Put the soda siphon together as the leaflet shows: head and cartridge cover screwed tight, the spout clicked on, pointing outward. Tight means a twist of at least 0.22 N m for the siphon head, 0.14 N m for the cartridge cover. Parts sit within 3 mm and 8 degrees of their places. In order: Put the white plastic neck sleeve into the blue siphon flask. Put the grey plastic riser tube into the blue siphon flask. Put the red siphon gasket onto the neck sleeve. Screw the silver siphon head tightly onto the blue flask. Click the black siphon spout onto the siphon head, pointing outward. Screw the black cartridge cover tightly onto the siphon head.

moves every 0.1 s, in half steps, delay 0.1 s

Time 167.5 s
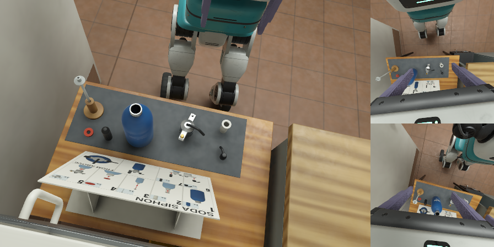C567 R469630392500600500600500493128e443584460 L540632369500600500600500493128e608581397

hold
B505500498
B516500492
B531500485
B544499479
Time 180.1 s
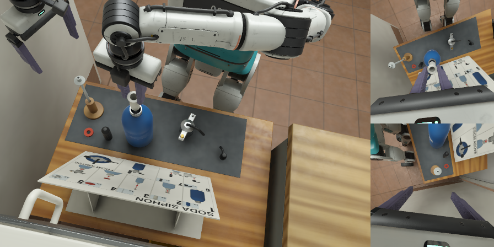C567 R429663365500600500446500416128e414620435 L482660333500600500593500462031e556601341

hold
hold
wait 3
L501510502
L501518504
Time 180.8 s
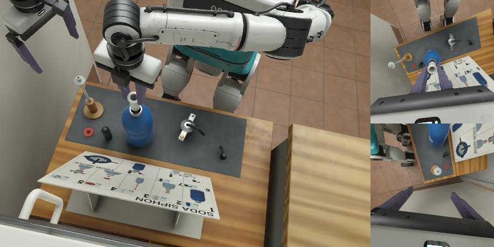C567 R429663365500600500446500416128e414620435 L482660333500600500593500462031e556601341

L501520502
L502518499
L500522500
L500526500
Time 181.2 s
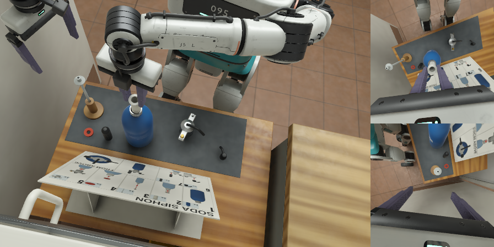C567 R429663365500600500446500416128e414620435 L482665333500600500593500462031e557602339

L500534500
L500540500e500508494
L500536500
L500526500
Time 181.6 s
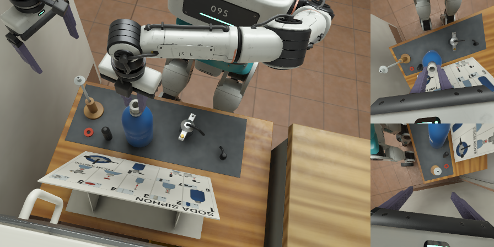C567 R429663365500600500446500416128e414620435 L482673333500600500593500462031e557604337

L500520500
L500516500
L500510500
hold
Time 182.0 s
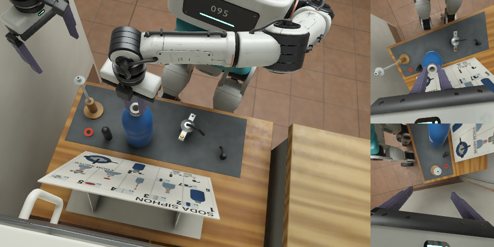C567 R429663365500600500446500416128e414620435 L482677333500600500593500462031e557606336

hold
R500500500500500500460 L500500500500500500517
R500500500500500500460
R500500500500500500460
hold
R500500500500500500460
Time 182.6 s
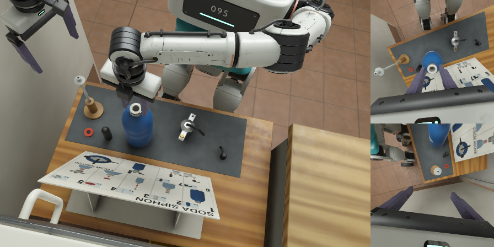C567 R429663365500600500446500416127e414620435 L482677333500600500593500462045e557606336

R500500500500500500460
R500500500500500500460
hold
hold
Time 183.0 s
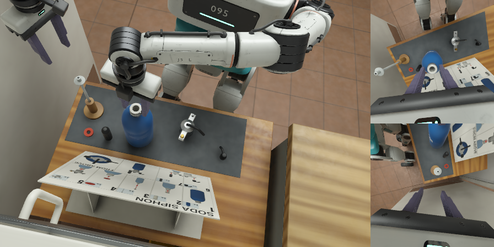C567 R429663365500600500446500416049e414620435 L482677333500600500593500462048e557606336

hold
R502492499 L500492500500504500500
R503476497 L502476499500512500500
R516480483500502500500 L519466503500528500500
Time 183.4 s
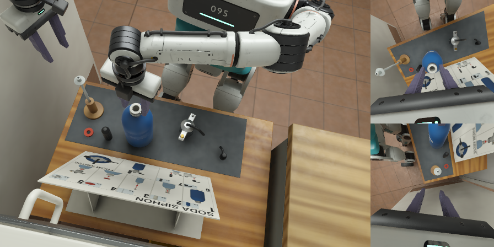C567 R429662365500600500446500416048e414619435 L482676333500600500592500460048e557606336

R540504463 L548466508500548500500
R552524453500502500500 L573472512500560500500e571472473
R550532454500504500500 L588480514500566500500e587476469
R537532467 L598486518502570499500e591488468
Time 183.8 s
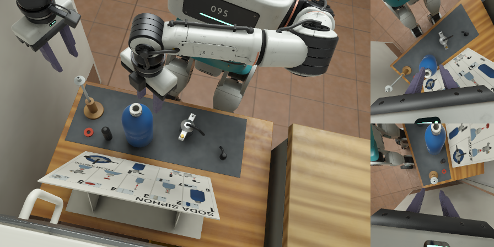C567 R437663357500600500444500417048e416616428 L494669335499600500570500429048e567601332

R520528482 L600490517501570498500
R507518494 L600490517501568498500
L600490517501568498500
L600490517501568498500e587510485
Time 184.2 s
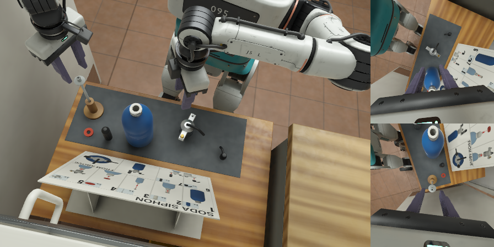C567 R441668354500600500444500417048e416615423 L514667338499600500530500405048e588600325

L598490518499568498500
L587490516499562498500
L576492513501552498500
L556494510501538498500
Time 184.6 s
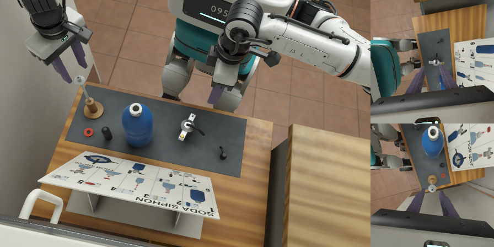C567 R441669354500600500444500417048e416615423 L535664341499600499480499402048e608604323

L537496507501526498500
R500500500 L521498503501514498500
L507500502501506498500
hold
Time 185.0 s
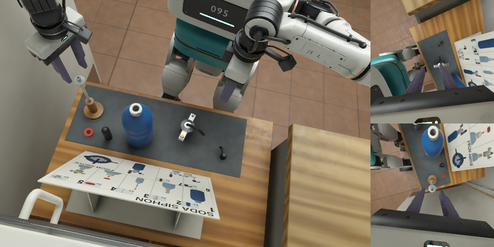C567 R441668354500600500444500417048e416615423 L544663343499600500458500409048e616607322

L500500500
hold
hold
hold
R500514500
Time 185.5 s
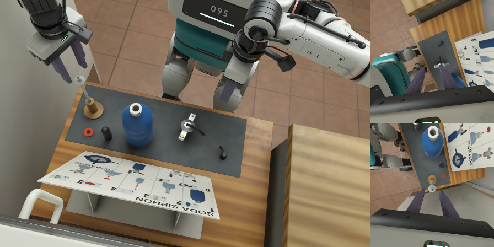C567 R441668354500600500444500417048e416615423 L544663343500600500458500409048e615607322

R502526499
R502532499
R500534500
R500528500
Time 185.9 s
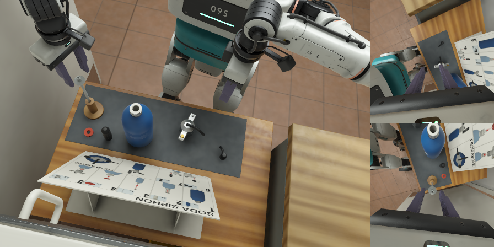C567 R442674353500600500444500417048e416617423 L544663343500600500458500409048e615607322

R500520500
R500510500
hold
R500500500
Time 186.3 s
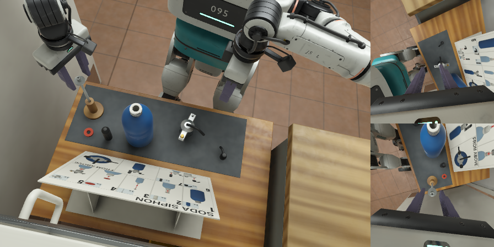C567 R442678353500600500444500417048e415619423 L544663343500600500458500409048e615607322

Re502492501
hold
hold
R500500500500500500460
